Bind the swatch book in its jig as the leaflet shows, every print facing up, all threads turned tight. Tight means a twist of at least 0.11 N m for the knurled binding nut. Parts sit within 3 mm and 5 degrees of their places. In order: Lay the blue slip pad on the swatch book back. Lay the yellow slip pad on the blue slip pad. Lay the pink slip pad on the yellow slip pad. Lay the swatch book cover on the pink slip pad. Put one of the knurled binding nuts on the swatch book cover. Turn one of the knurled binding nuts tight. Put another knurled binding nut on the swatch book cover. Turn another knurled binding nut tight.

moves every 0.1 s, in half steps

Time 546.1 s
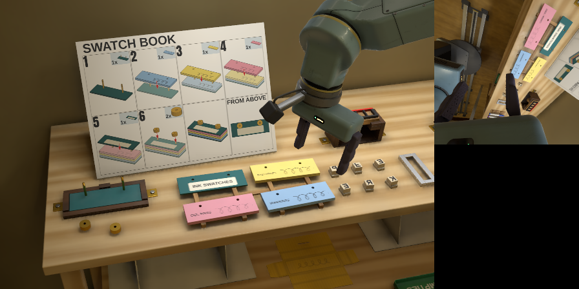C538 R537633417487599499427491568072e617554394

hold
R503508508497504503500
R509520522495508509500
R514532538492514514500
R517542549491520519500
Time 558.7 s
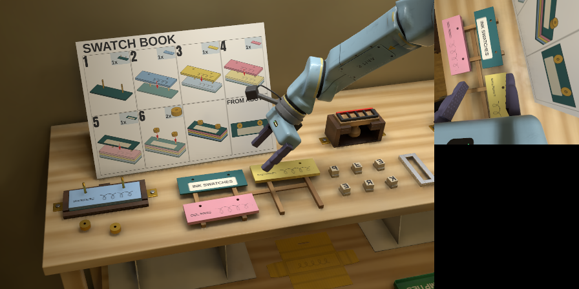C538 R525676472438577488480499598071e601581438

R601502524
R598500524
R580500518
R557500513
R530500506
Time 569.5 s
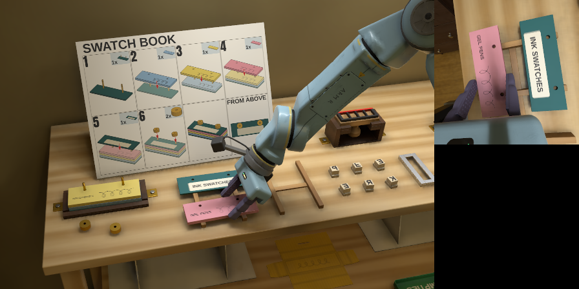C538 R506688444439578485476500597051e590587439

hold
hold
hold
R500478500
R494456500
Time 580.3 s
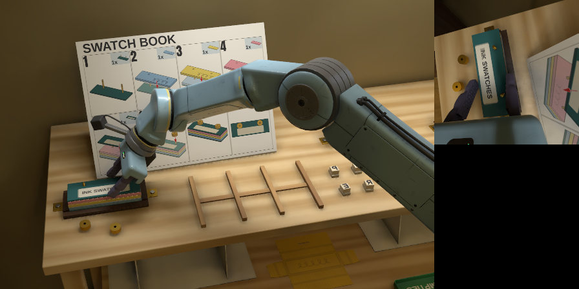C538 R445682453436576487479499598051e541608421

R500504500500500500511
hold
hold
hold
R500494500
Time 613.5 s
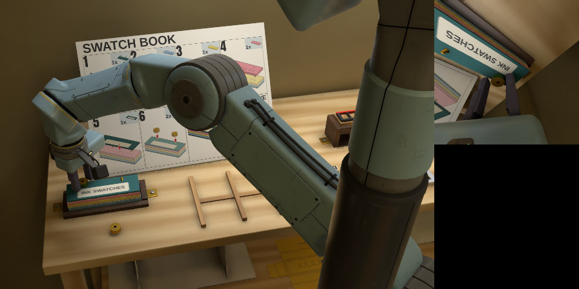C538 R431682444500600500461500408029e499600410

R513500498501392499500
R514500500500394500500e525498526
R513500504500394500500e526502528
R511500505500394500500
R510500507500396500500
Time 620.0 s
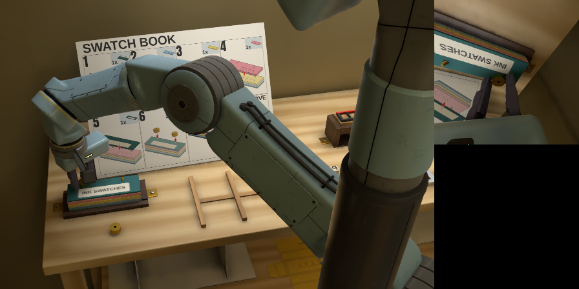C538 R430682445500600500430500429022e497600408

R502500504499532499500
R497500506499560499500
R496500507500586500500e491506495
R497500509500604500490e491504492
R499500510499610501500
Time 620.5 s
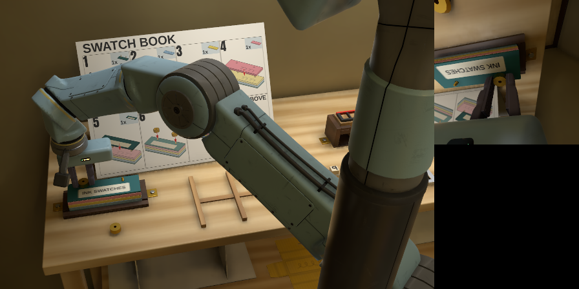C538 R430682447500600500401500484021e495601407

R500500508499612501500
R503500508500612500500
R504500507500612500500
R503500506499592501500
R504500504499562501500
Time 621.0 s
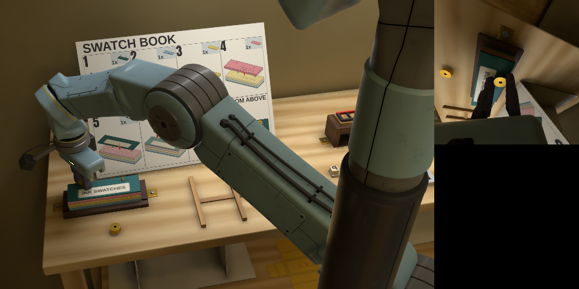C538 R430682449500600500433500574020e491602402

R503500503500542500500
R503500503500538500500
R500500500500500500500
hold
hold
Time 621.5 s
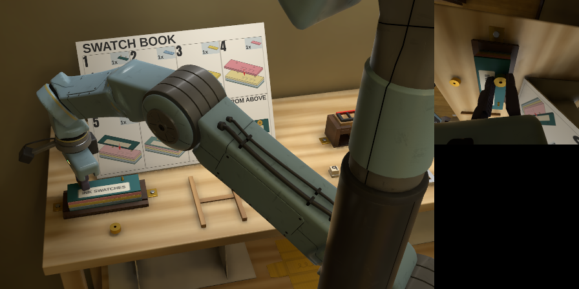C538 R431682449500600500446500584019e491602401

hold
hold
R500500500500502500500
R501500501500516500500
R501500501500530500500
R503500500500538500500
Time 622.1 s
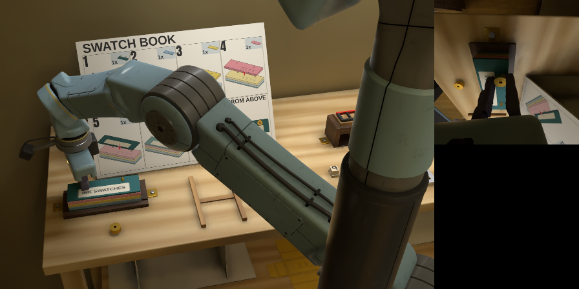C538 R431682450500600500459500591019e490602401

R503500500500538500500
R503500500500524500500
hold
R500500500
hold
R500500500500502500516
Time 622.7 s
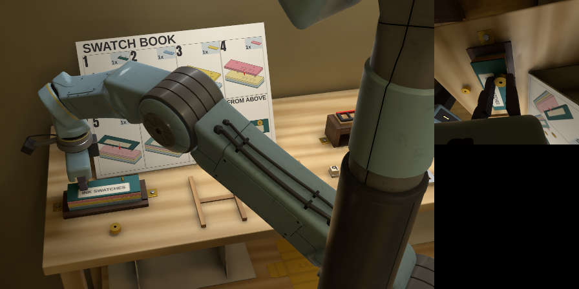C538 R431682450500600500472500596019e490601400

hold
hold
hold
R500496500
R501480501
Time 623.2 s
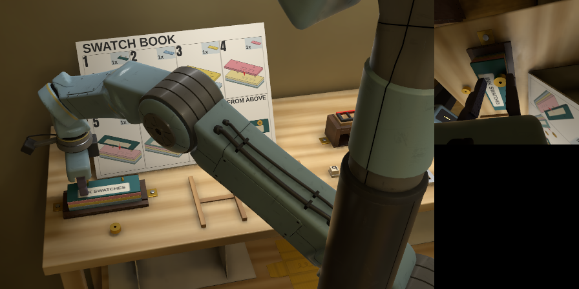C538 R431682450500600500473500596036e490601400

R503464500500494500504
R510470487500464500500
R516486471500432500500
R524500460501414499500
R526504455501406499500
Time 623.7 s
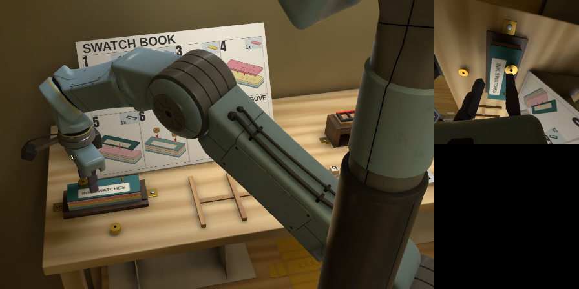C538 R435676445500600500435499576039e495593398

R526506455500404500500
R526506455500406500500
R526504455501406499500
R526500455501406499500
R524500457499406499500
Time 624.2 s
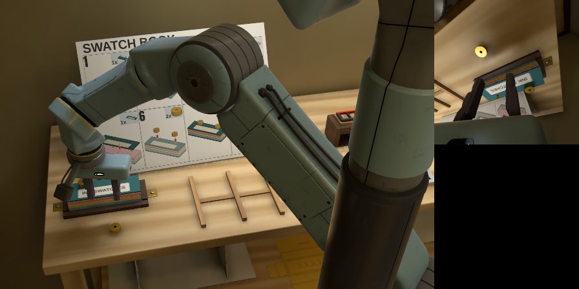C538 R441678434500600501400500504040e503583398

R526500458499406499500
R524500460500412500500e531480510
R522500463500418500500e530482509
R518500473501436499500e520486505
R512500481501456499500
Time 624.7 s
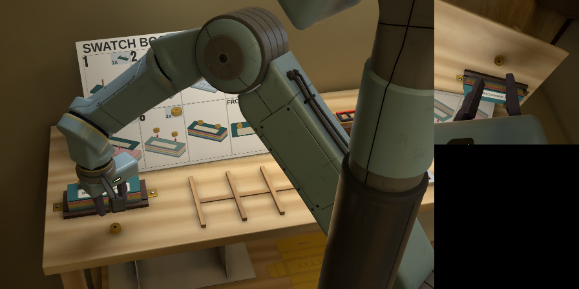C538 R448678423500600500429500430040e510577400

R507500490500478500500
hold
hold
hold
R497520500500500500495
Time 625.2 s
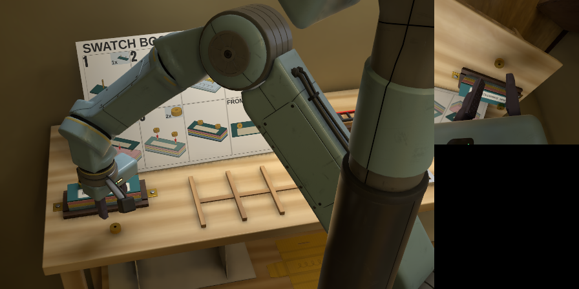C538 R449678421500600500440500420039e511577400

R499540501
R500550500500502500500
R501546501
R501542501
R502532504500500500478
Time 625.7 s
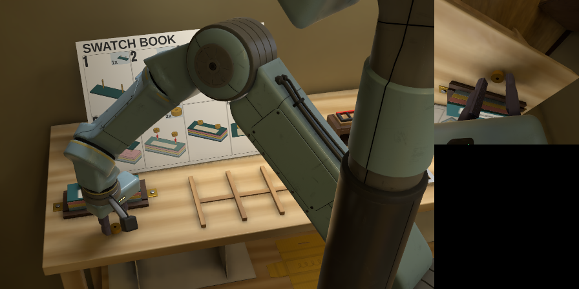C538 R449690422500600500439500421032e507583403

R503516503
R502504504
R503500503
R501500501
hold
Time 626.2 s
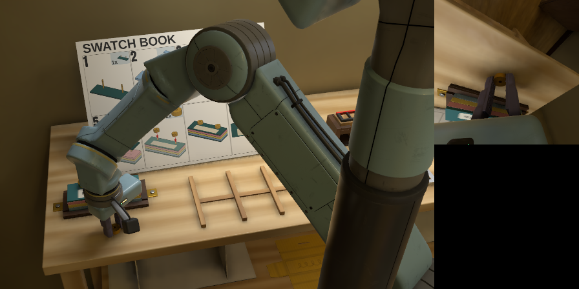C538 R450691422500600500439500421020e507584404

R500500500500500500490
R500496500
R500476500
R500454500500498500500
R502436507500488500500
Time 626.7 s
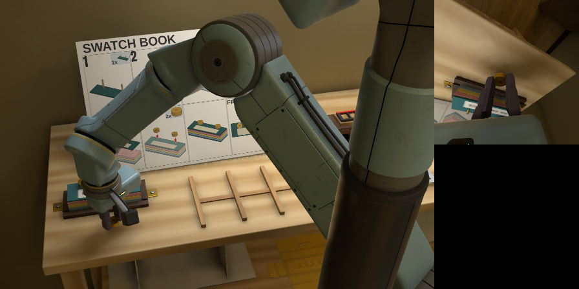C538 R450685422500600500441500420019e509581402

R503436520500472500500
R506456531500440500500
R507482537500414500500
R505496544500404500500
R507498545500404500500
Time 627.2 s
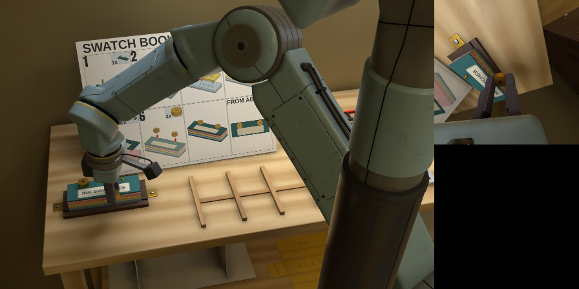C538 R451676432500600500505500400019e516580408

R507500545501404499500e524528547
R508500544501406499500e525530546
R508502544500408500500
R507500542500408500500
R507500542500410500500
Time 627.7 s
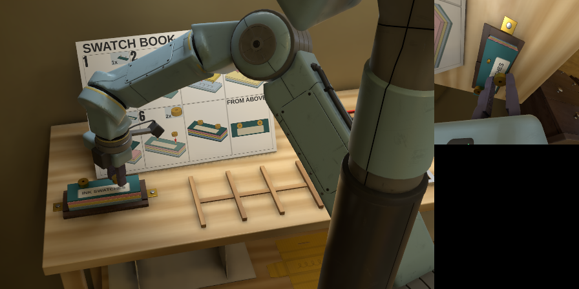C538 R453676444500600500580500440019e522587420

R507500542500412500500
R505500538500422500500
R505500527500440500500
R503500517500462500500
R502500507500484500500
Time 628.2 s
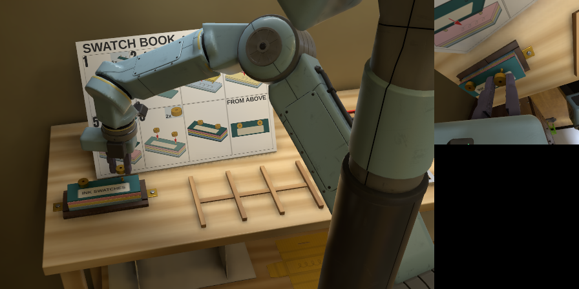C538 R454676451500600500600500492019e525592425

hold
R500500500
hold
R500502500
R500506497
R500510497
R500510497500498500500
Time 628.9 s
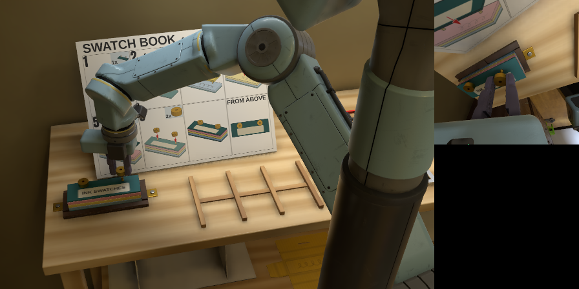C538 R454678451500600500600500492019e524593426

R499510499
R499512499
R500512500
R500512500
R500512500
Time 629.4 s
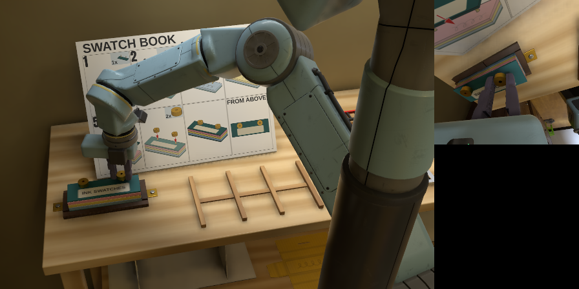C538 R454681451500600500600500493019e524594426

R499512499
R500500500
hold
hold
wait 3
R497500497499530501500
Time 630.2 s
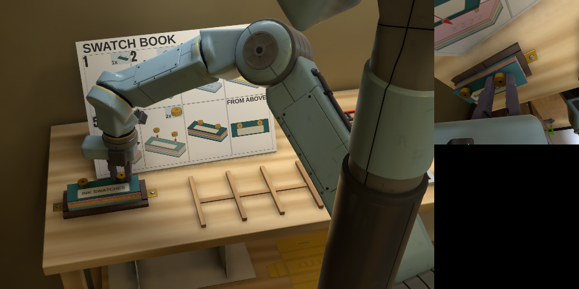C538 R454681451500600500600500493019e524594426

R496500496499562501500
R494500494500584500500
R494500494500596500500
R493500496500602500500
R491500497500606500500
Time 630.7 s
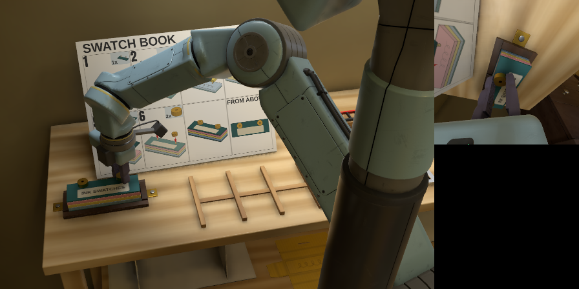C538 R453681450500600500572500431019e520592422

R490500499501606501500
R490500502501608501500
R492500503499606501500e481498485
R490500505500608500500e481500485
R492500506500610500500
